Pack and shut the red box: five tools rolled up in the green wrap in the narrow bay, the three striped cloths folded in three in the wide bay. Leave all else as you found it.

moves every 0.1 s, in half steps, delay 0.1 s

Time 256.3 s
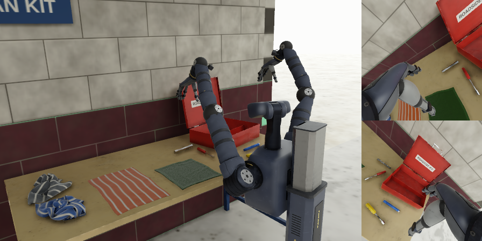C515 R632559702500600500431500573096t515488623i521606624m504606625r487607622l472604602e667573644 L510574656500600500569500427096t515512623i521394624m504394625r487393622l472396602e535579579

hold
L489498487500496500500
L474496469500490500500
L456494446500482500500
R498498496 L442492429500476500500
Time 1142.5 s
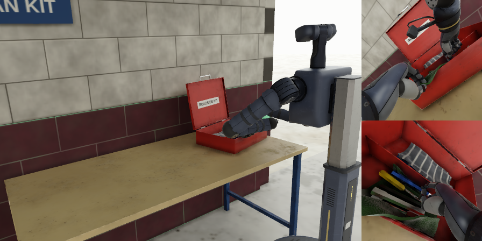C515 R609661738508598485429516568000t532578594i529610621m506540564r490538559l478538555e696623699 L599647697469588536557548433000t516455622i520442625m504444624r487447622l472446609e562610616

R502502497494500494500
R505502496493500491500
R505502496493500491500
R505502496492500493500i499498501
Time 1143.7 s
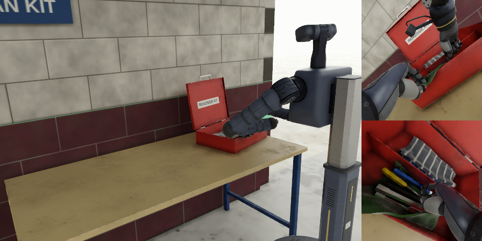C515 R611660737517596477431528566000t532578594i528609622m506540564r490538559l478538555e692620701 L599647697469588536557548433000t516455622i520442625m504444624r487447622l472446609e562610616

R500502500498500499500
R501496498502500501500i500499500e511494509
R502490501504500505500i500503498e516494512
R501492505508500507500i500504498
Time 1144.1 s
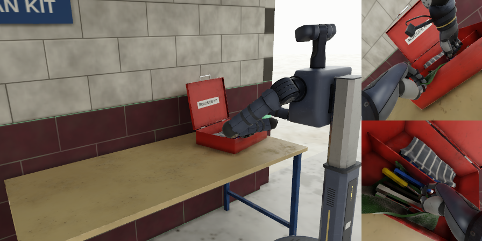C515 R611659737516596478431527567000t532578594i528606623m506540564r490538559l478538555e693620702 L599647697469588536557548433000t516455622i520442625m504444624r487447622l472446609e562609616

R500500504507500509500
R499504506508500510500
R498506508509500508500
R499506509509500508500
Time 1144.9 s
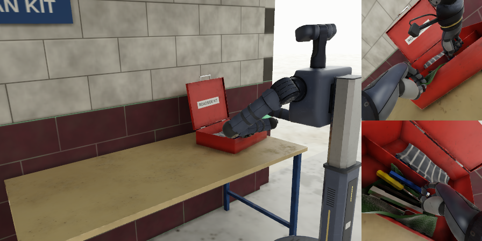C515 R610660740506599487428513569000t532578594i528610621m506540564r490538559l478538555e699622700 L599647697469588536557548433000t516455622i520442625m504444624r487447622l472446609e562609616

hold
R500502500
R500506500
R500510500
R498512499499500497500
R498510499
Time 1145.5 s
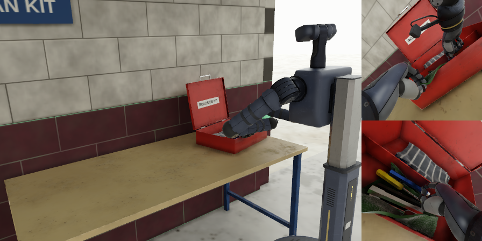C515 R610661740506599487429513569000t532578594i528610621m506540564r490538559l478538555e699622700 L599647697469588536557548433000t516455622i520442625m504444624r487447622l472446609e562609616

R500510500
R500514500498500499500
R502516501i501500501
R503516499i501499501
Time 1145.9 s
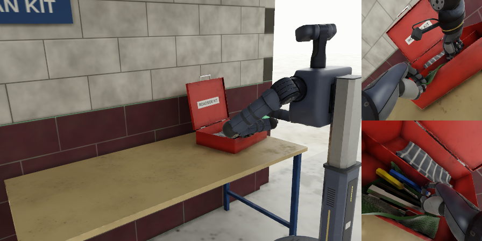C515 R610663740506599487429513569000t532578594i528610621m506540564r490538559l478538555e698622700 L599646696469588536557548433000t516455622i520442625m504444624r487447622l472446609e562609616

R499502502500500500500
R500502500499500497500i500499500
R500504500
hold
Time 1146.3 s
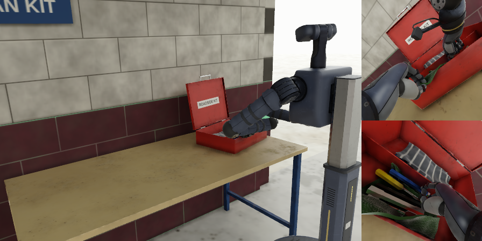C515 R609663740505599488428512569000t532578594i529610622m506540564r490538559l478538555e699623700 L599647697469588536557548433000t516455622i520442625m504444624r487447622l472446609e562609616

hold
hold
hold
R504502498496500495500
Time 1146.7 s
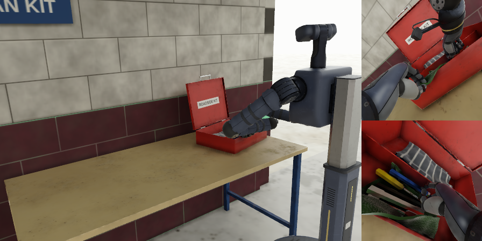C515 R610663740505599488429512569000t532578594i529610621m506540564r490538559l478538555e698622700 L599647697469588536557548433000t516455622i520442625m504444624r487447622l472446609e562609616

R505502496494500494500
R505500496494500494500
R505500496494500494500i500498501
R506500494495498492500i500497501
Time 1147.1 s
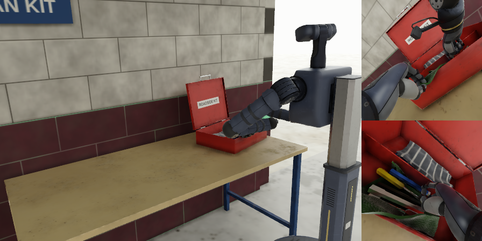C515 R610662740508599485429516569000t532578594i529612621m506540564r490538559l478538555e698622700 L599647697469588536557548433000t516455622i520442625m504444624r487447622l472446609e562609616

R504502493495498492500i500497502
R504502493492500493500i500496502
R506502494492500493500
R506502494493500491500i501497501
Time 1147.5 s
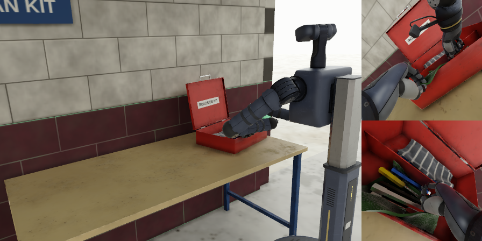C515 R611661739511598482429520568000t532578594i529612621m506540564r490538559l478538555e697621701 L599647697469588536557548433000t516455622i520442625m504444624r487447622l472446609e562609616

R506502494493500491500
R505502496493500491500i500497501
R505502496493498491500
R504502493492498493500i500497501
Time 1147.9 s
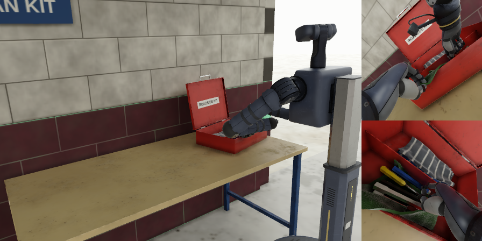C515 R612660738515597479430525567000t532578594i529611621m506540564r490538559l478538555e695620702 L599647697469588536557548433000t516455622i520442625m504444624r487447622l472446609e562609616

R506502494492500493500i500497501
R505500496495500492500
R504496498497500493500i500501499
R502496497496500495500i500502499
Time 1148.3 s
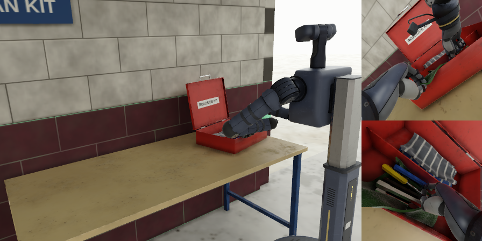C515 R613660737519595475431531566000t532578594i529608622m506540564r490538559l478538555e694619703 L599647697469588536557548433000t516455622i520442625m504444624r487447622l472446609e562609616

R501498498
hold
hold
R499492497502500501500
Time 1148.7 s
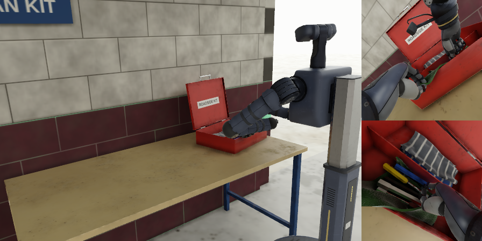C515 R614660736521594473432534565000t532578594i529609621m506540564r490538559l478538555e693619703 L599647697469588536557548433000t516455622i520442625m504444624r487447622l472446609e562609616

R497484493502500504500
R492482490502500504500
R488486488504500505500
R480494486506500506500
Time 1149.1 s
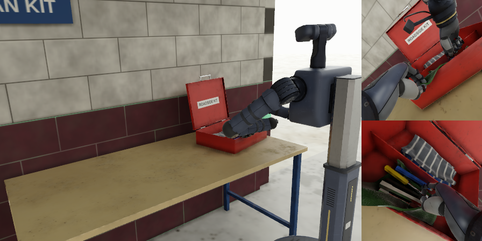C515 R613657735519595475431532566000t532578594i529610621m506540564r490538559l478538555e694619703 L599647697469588536557548433000t516455622i520442625m504444624r487447622l472446609e562609616

R474502485508500507500
R470504484508500507500
R471504485507500509500
R472504484507500509500
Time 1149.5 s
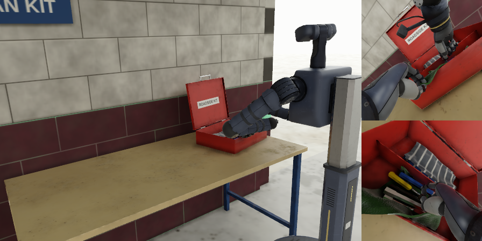C515 R607657732515597479430525567000t532578594i529610621m506540564r490538559l478538555e692620701 L599647697469588536557548433000t516455622i520442625m504444624r487447622l472446609e562609616

R472506484508500507500
R475506487506500506500
R480506490506500506500
R490508494
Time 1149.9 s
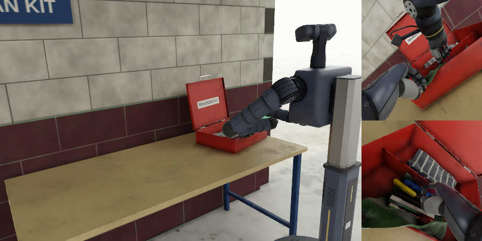C515 R601658729509598484429518568000t532578594i529610621m506540564r490538559l478538555e690621698 L599647697469588536557548433000t516455622i520442625m504444624r487447622l472446609e562609616

R495508497
hold
hold
R500500500
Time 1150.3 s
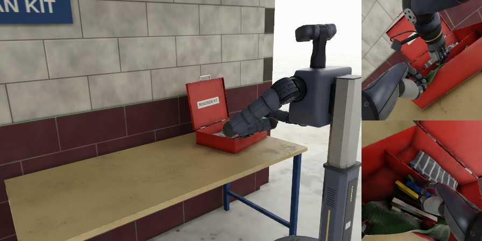C515 R599660729508599486429516568000t532578594i529610621m506540564r490538559l478538555e689622697 L599647697469588536557548433000t516455622i520442625m504444624r487447622l472446609e562609616

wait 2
R500504500
R500508500
R500508500
R500508500
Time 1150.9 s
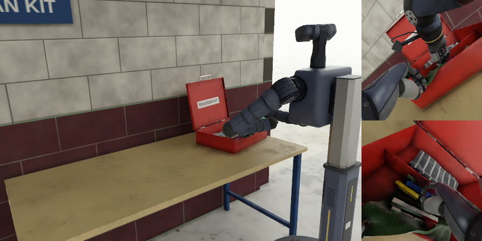C515 R599661729508599486429516568000t532578594i529610621m506540564r490538559l478538555e689622697 L599647697469588536557548433000t516455622i520442625m504444624r487447622l472446609e562609616

R502510501
R503512499
R503514499
R503514499
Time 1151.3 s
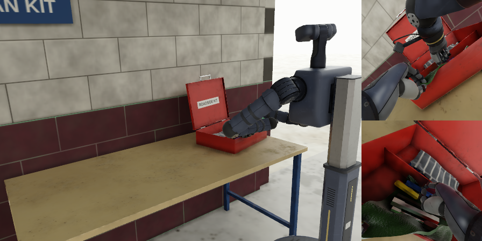C515 R599662729507599486428515568000t532578594i529611621m506540564r490538559l478538555e690623696 L599647697469588536557548433000t516455622i520442625m504444624r487447622l472446609e562609616

R503516499
R503516499i499497502
R500508500498500499500i499497501
Ri500498501
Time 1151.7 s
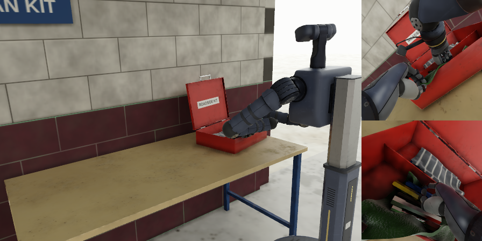C515 R599665729508599486429516568000t532578594i529611621m506540564r490538559l478538555e690623696 L599647697469588536557548433000t516455622i520442625m504444624r487447622l472446609e562609616

Ri500499500
Ri500499500
hold
hold
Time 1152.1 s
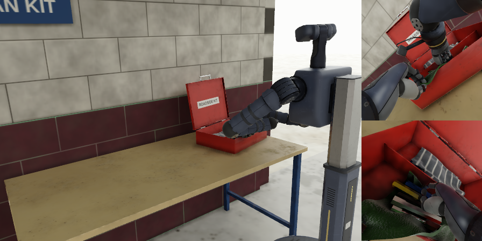C515 R599665729508599486429516568000t532578594i528609621m506540564r490538559l478538555e690623696 L599647697469588536557548433000t516455622i520442625m504444624r487447622l472446609e562609616

hold
hold
R503496499497500498500
R504496498496500495500i501500500
R505496499494500494500
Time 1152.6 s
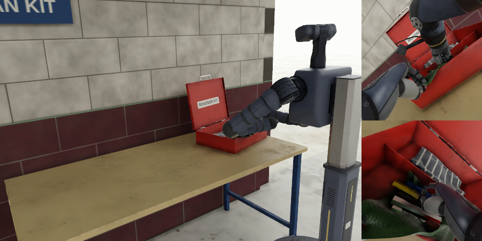C515 R600664729509598484429517568000t532578594i529609621m506540564r490538559l478538555e689623696 L599647697469588536557548433000t516455622i520442625m504444624r487447622l472446609e562609616

R505496499494500494500
R505494499494500494500
R504494498494500494500i499498501
R505494496496500495500
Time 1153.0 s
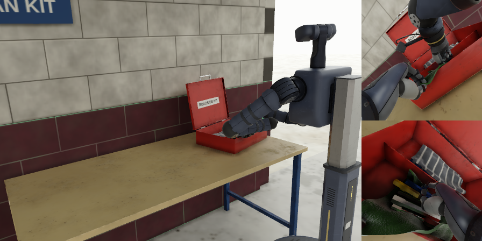C515 R601663728513597480430523567000t532578594i530611621m506540564r490538559l478538555e688622697 L599647697469588536557548433000t516455622i520442625m504444624r487447622l472446609e562609616

R505494496496500495500
R505494496496500495500
R503496495496500495500i499497502
R502498497i499496502
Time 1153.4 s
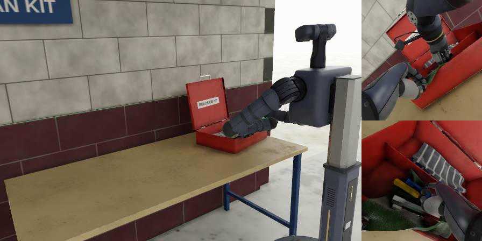C515 R602662727516596477431528566000t532578594i529612621m506540564r490538559l478538555e687621698 L599647697469588536557548433000t516455622i520442625m504444624r487447622l472446609e562609616

Ri500496502
Ri500498501
Ri500498501
hold
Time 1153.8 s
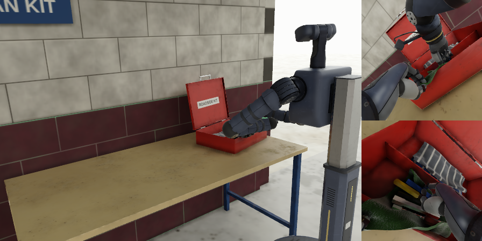C515 R602662727517596476431529566000t532578594i529612621m506540564r490538559l478538555e686620698 L599647697469588536557548433000t516455622i520442625m504444624r487447622l472446609e562609616

hold
R501488503
R500476504503500502500i500497500
R504464509508500507500
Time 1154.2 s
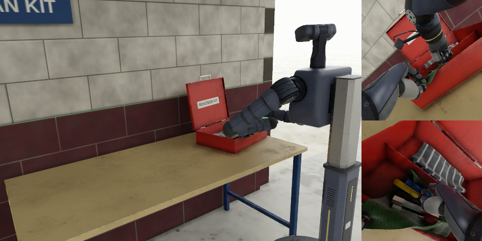C515 R602660728517596477431529566000t532578594i529611622m506540564r490538559l478538555e686620698 L599647697469588536557548433000t516455622i520442625m504444624r487447622l472446609e562609616

R512460512510500511500i500498500
R517458515512500514500i500501500e540500519
R519460516514500515500e544498519
R517464515512500514500
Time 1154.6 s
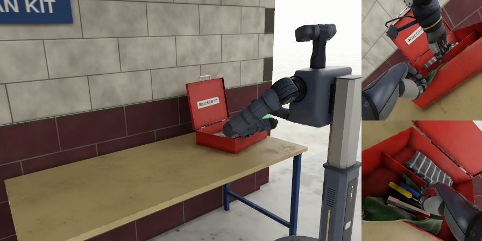C515 R604652731509598485429517569000t532578594i529609622m506540564r490538559l478538555e691620700 L599647697469588536557548433000t516455622i520442625m504444624r487447622l472446609e562609616

R514470511510498511500
R510476506509500508500
R507482504506500506500
R503492502502500504500
